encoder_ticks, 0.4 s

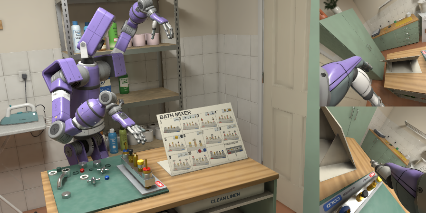R joints 37 35 -16 118 25 -96 34, 476 -239 177, 1 0 -100, 99 -13 0, 23, tips 59 101 76, 25 136 105, 4 144 111, -18 142 100. L joints 16 133 35 95 126 -83 28, 348 279 616, 0 0 -100, -100 0 0, 96, tips 15 12 123, 21 -106 124, 4 -106 125, -13 -107 122. Torso joints 525. Base. Camera 1443 -1408 704, -54 80 -24, 84 54 -7
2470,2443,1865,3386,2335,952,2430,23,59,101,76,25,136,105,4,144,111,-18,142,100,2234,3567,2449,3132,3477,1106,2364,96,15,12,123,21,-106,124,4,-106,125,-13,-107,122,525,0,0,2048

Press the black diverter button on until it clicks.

2470,2443,1865,3386,2336,952,2430,0,23,47,81,17,50,125,6,44,74,-10,39,70,2234,3567,2449,3132,3477,1106,2364,96,15,12,123,21,-106,124,4,-106,125,-13,-107,122,525,0,0,2048
